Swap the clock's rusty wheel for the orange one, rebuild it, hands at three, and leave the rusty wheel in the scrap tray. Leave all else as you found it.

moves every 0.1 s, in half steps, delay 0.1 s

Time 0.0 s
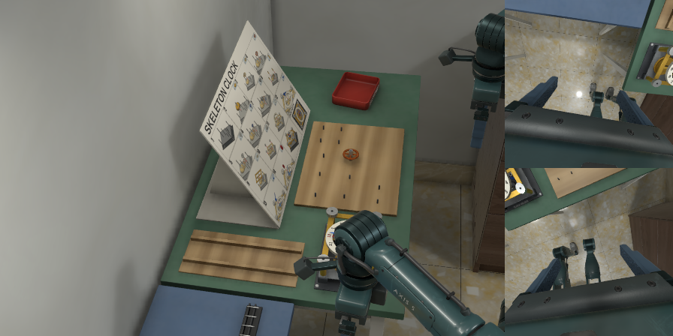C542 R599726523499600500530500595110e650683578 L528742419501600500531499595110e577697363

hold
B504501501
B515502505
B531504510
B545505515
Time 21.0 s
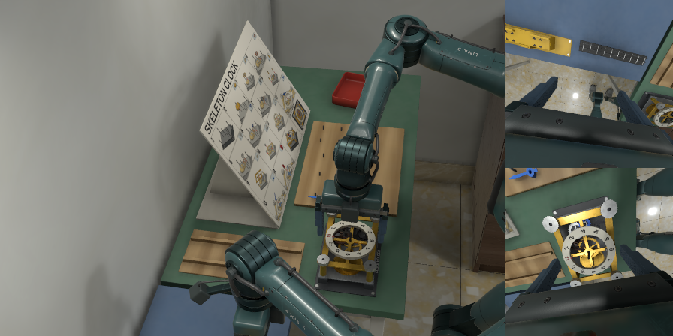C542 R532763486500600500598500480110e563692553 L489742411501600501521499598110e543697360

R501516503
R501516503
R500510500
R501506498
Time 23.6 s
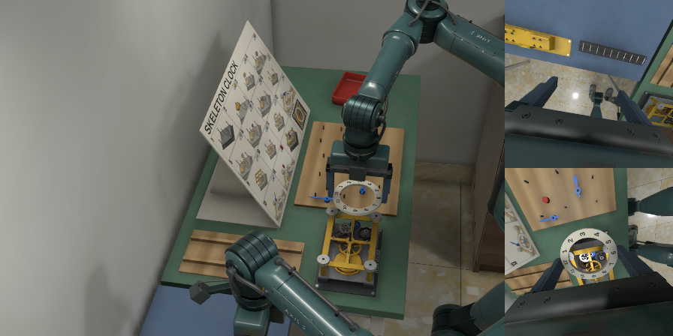C542 R539755510499600500598501480098e582690575 L489742411501600501521499598110e543697360

R530514603501500498500e582518561
R530514603e585518553
R529516601e586518547
R529514601e584516536
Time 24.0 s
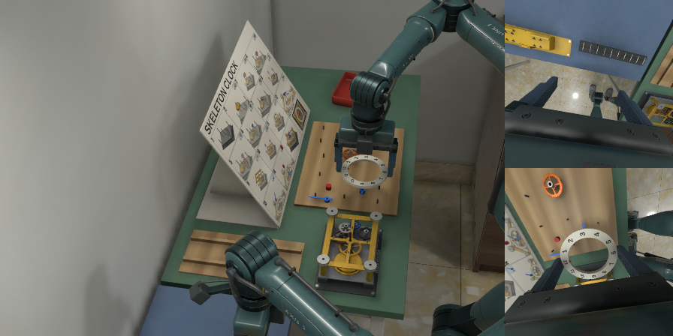C542 R544758530500600500598500480098e595693585 L489742411501600501521499598110e543697360

R530514603
R528514602
R528512602
R528516598
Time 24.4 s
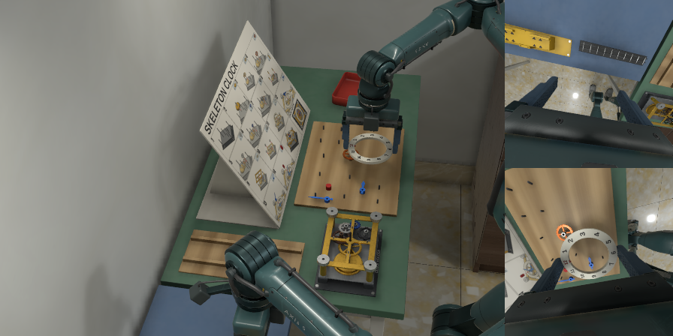C542 R549761552499600500598501480098e613697592 L489742411501600501521499598110e543697360

R525522589500500500500
R522534578
R514554549e521508501
R507568523
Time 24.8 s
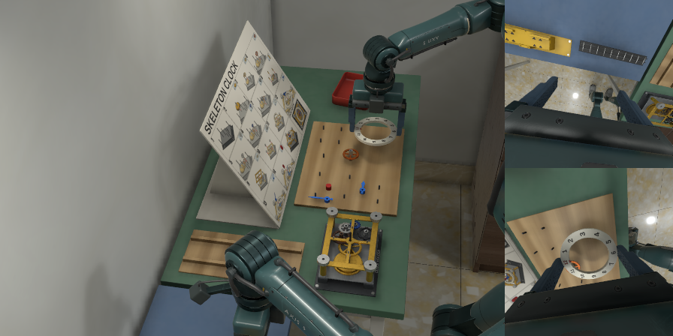C542 R555767573500600500598500480098e627702594 L489742411501600501521499598110e543697360

R501560506
R500542500
R500520500
hold
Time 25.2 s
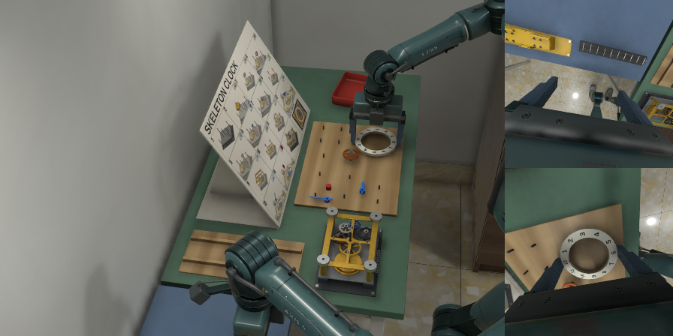C542 R556779574500600500598500481098e626703594 L489742411501600501521499598110e543697360

hold
hold
R498502499
R498504499
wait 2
R500502500
R500500500498500499511
hold
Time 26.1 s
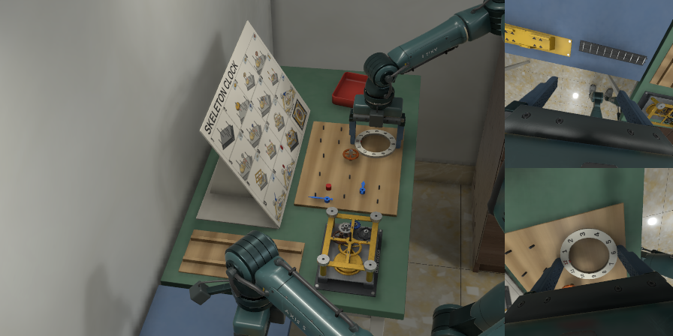C542 R555779574499600500598501480098e625703594 L489742411501600501521499598110e543697360

hold
hold
R500496500
R500474500
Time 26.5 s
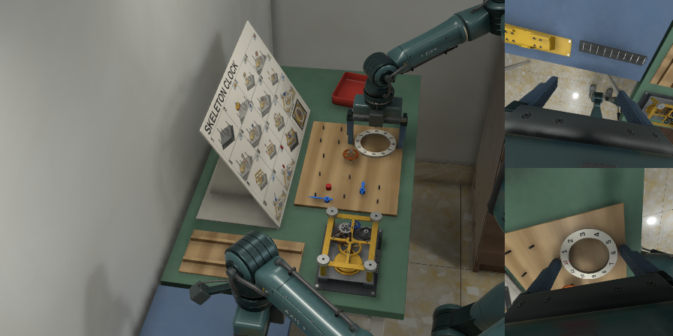C542 R555779574500600499598500480109e625703594 L489742411501600501521499598110e543697360

R500448496500506500460
R498434477503532499460
R494434456501564498460
R491452435500586500460
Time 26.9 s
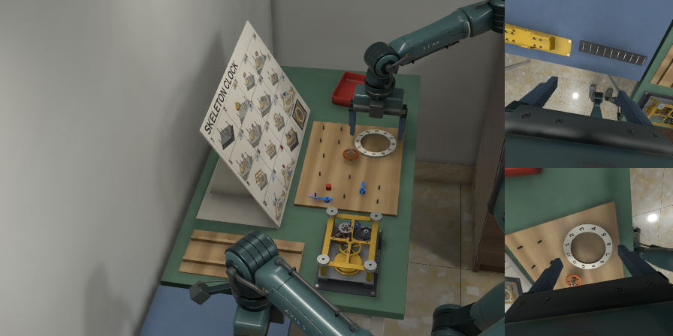C542 R555768571500600500594500465093e626701594 L489742411501600501521499598110e543697360

R489474420500598500460e457480494
R487486407500602500460
R485486403500600500460
R488488403500600500468
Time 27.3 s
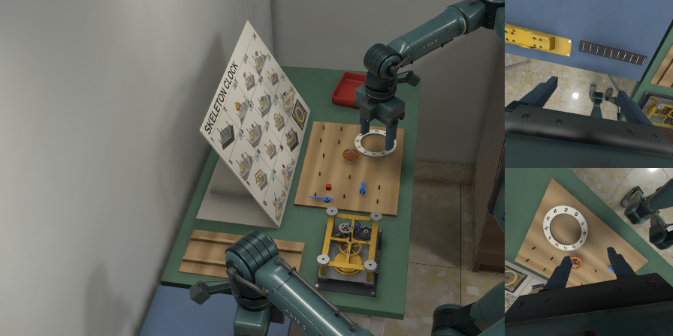C542 R553762556500600500556500417062e618698593 L489742411501600501521499598110e543697360

R488488403500600500500
R486488402500602500500e421476472
R486488402500602500500e420472466
R485486399500604500500e416472457
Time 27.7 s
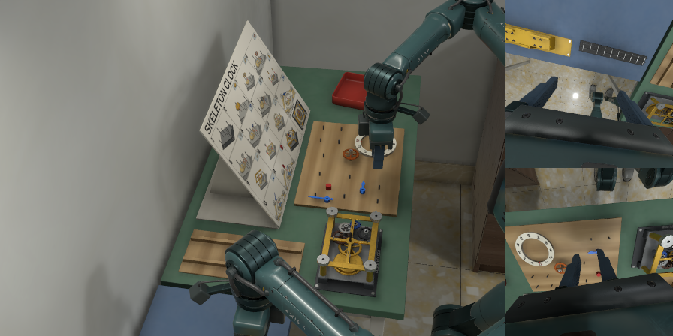C542 R550759532500600500477500403030e598692586 L489742411501600500521499598110e543697360

R484486401500606500500
R485488403500606500500
R487496407499608502500
R489508415499610502500
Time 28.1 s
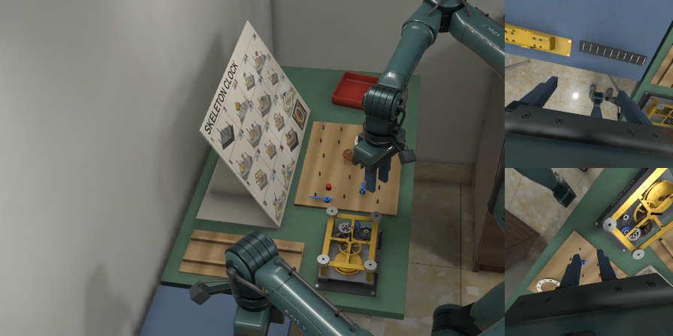C542 R548757511500600500416500446030e581688574 L489742411501600500521499598110e543697360

R492522441500598500500e451494453
R496532472500576500500
R498524492500546500500
R499510497500518500500
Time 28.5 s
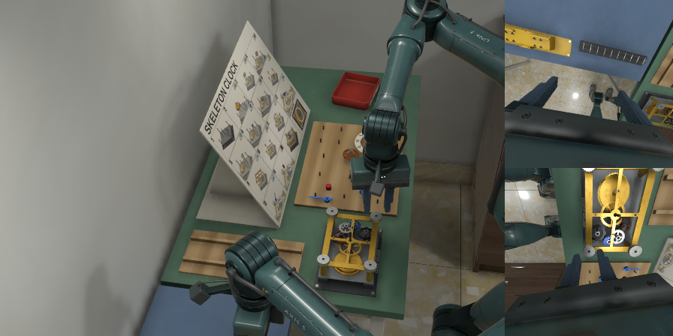C542 R547762500500600500400500507030e574688568 L489742411501600501521499598110e543697360

R500502500
hold
hold
hold
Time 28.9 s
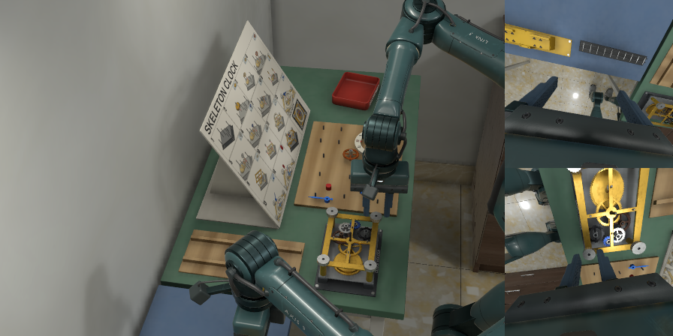C542 R547762500500600500401500511030e574688568 L489742411501600501521499598110e543697360

hold
R502500501
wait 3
R498510499500502500500
R497520501
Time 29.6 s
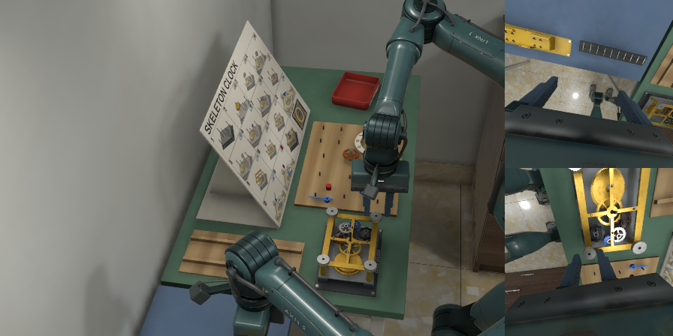C542 R547762500500600500401500511030e574689568 L489742411501600501521499598110e543697360

R499520502500504500500
R500512500
R501506498
hold
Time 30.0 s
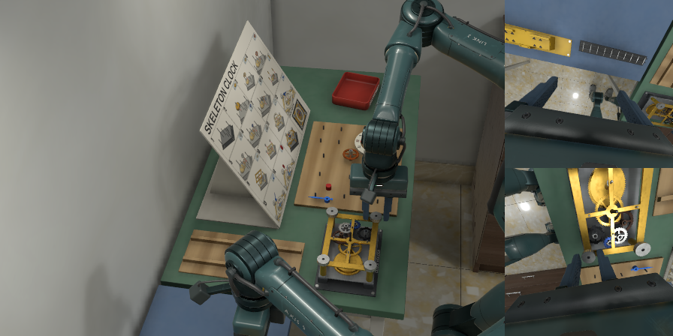C542 R547766500500600500401500513030e574690568 L489742411501600501521499598110e543697360

hold
R500500500499500502470
hold
hold
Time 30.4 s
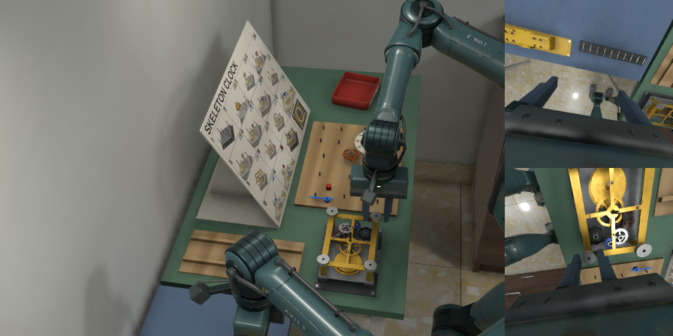C542 R547766500500600500401500513030e574690568 L489742411501600501521499598110e543697360

hold
hold
hold
R500500500499450497500
R500500500499400497500
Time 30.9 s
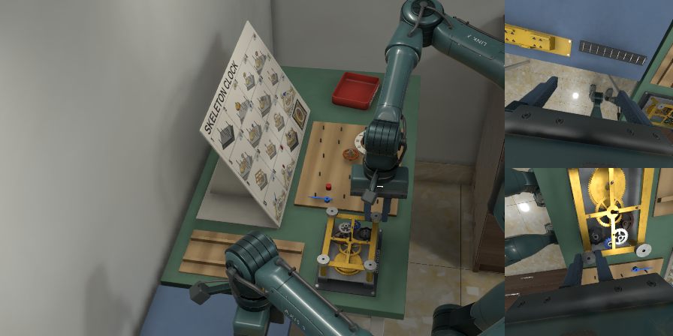C542 R547766500499600500401499513023e574690568 L489742411501600501521499598110e543697360

R500500500500380500500e500502500
R500500500499378502500
R500500500500378500500
R500500500500378500500e501502503
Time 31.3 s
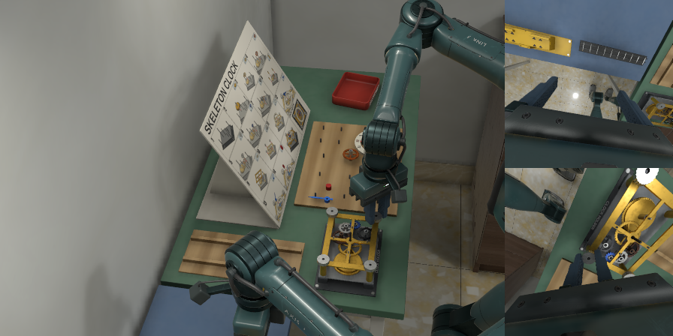C542 R547766500500600500429500430022e574692568 L489742411501600501521499598110e543697360

R500500500500378500500
R500500500500376500500
R500500500498378499500
R500500500498378499500e500502500
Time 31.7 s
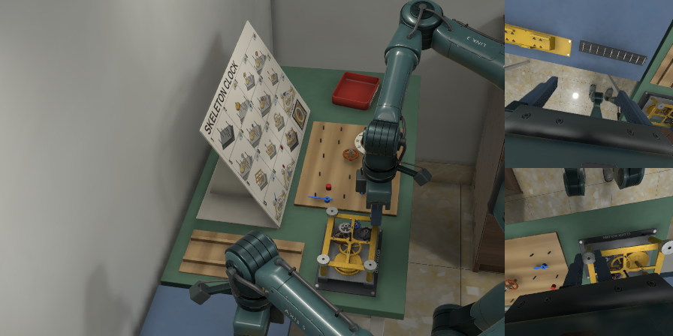C542 R547766500500600500511500401022e574693568 L489742411501600501521499598110e543697360

R500500500500378500500
R500500500500378500500
R500500500498378499500e502500501
R500500500498378499500
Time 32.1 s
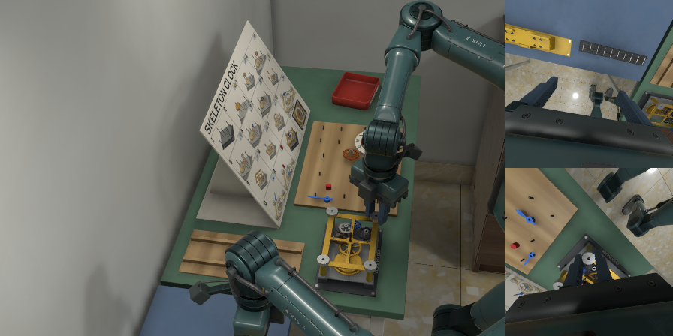C542 R547766500500600500584500446022e574693568 L489742411501600501521499598110e543697360

R500500500500378500500
R500500500500378500500
R500500500500378500500e500500500
R499500502501378498500
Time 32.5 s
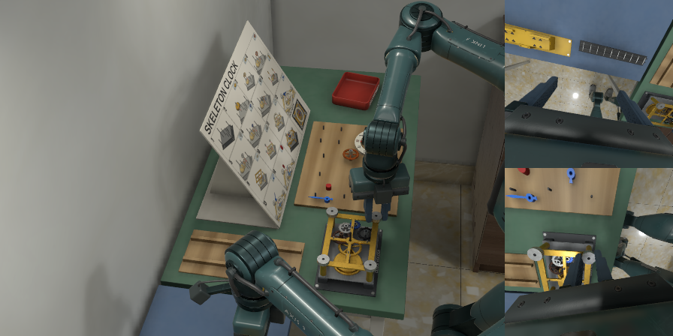C542 R547766500500600500598500522022e574694569 L489742411501600501521499598110e543697360

R499500502501376498500
R500500500499376497500
R500500500499378497500e501500503
R500500500500378500500
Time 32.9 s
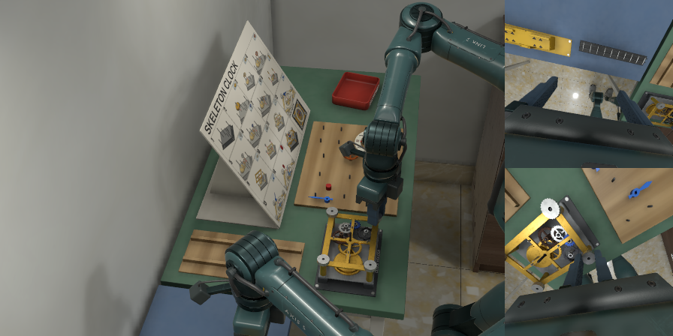C542 R547766500500600500533500594022e574695569 L489742411501600501521499598110e543697360

R500500500500378500500
R500500500500378500500e500502500
R500500500500378500500
R500500500500386500500
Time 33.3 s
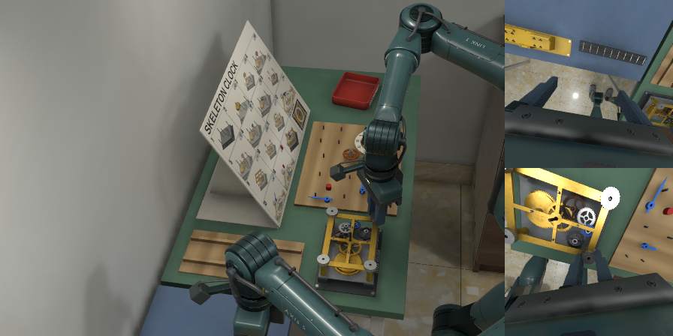C542 R547766500500600500447500585022e574695569 L489742411501600501521499598110e543697360

R500500500500426500500
hold
R500500500500496500500
hold
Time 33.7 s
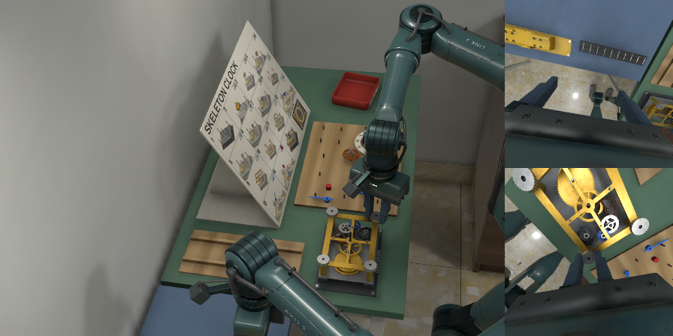C542 R547766500499600500416500555022e574696569 L489742411501600501521499598110e543697360

R500500500500504500510
R500500500500532500507e500496500
R500500500500564500500
R500500500500592500500e499492497
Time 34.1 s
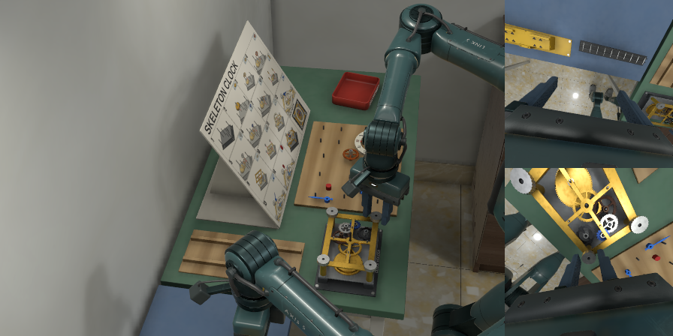C542 R547766500500600500426500567029e574695569 L489742411501600501521499598110e543697360

R500500500500610500500
R500500500500620500500
R500500500500622500500
R500500500500622500500e500496500
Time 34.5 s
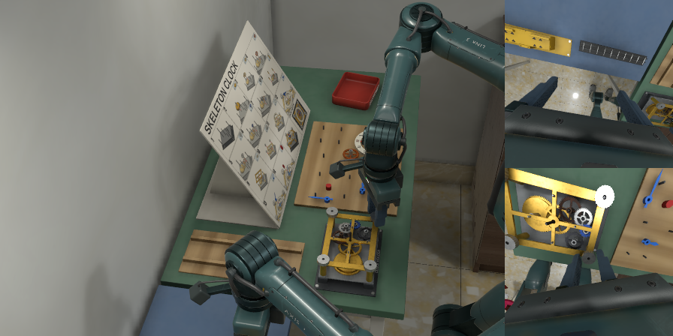C542 R547766500500600500497500600029e574695569 L489742411501600501521499598110e543697360

R500500500500624500500
R500500500500624500500
R500500500500622500500e499496497
R500500500502620501500
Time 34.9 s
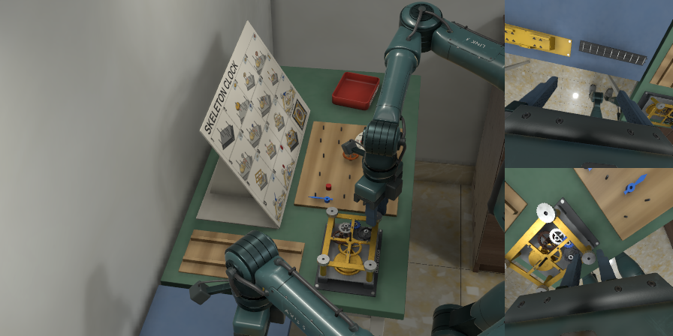C542 R547766500500600500577500564029e574694569 L489742411501600501521499598110e543697360

R500500500502622501500
R500500500500622500500
R500500500500622500500e502494504
R500500500502622501500
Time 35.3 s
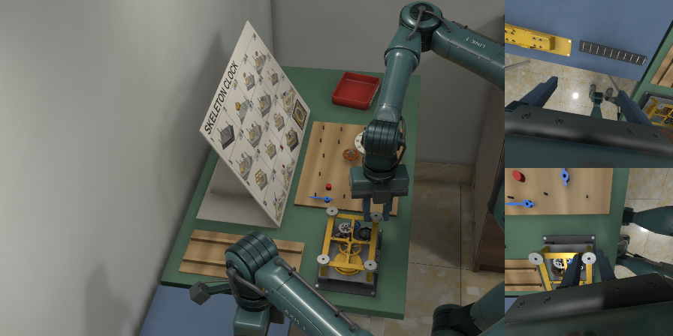C542 R547766500500600500600500491029e574694568 L489742411501600501521499598110e543697360

R500500500502622501500
R500500500500622500500e502496501
R500500500500622500500
R500500500502622501500
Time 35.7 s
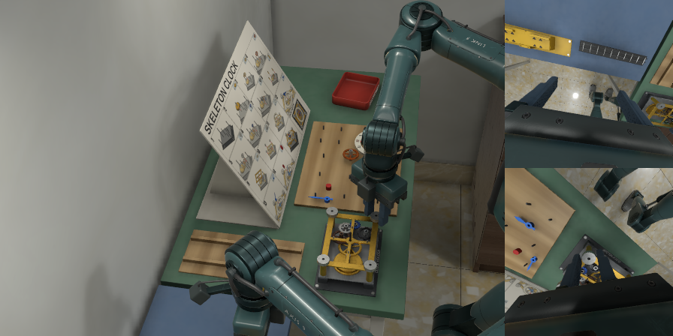C542 R547766500501600500545500411029e574693568 L489742411501600501521499598110e543697360

R500500500502622501500e500496500
R500500500500622500500
R500500500500622500500e502492501
R500500500502622501500
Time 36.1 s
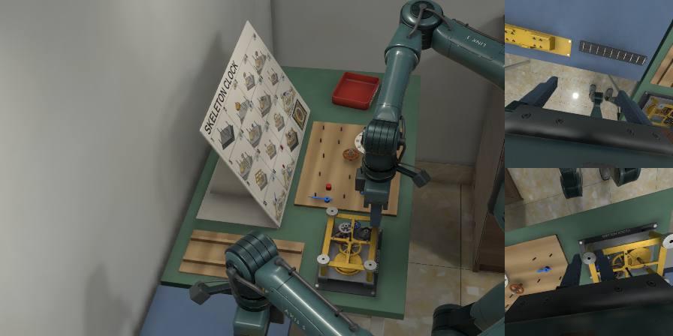C542 R547766500500600500459500409029e574692568 L489742411501600501521499598110e543697360

R500500500502622501500
R500500500500622500500
R500500500500614500500e499494497
R500500500500572500500
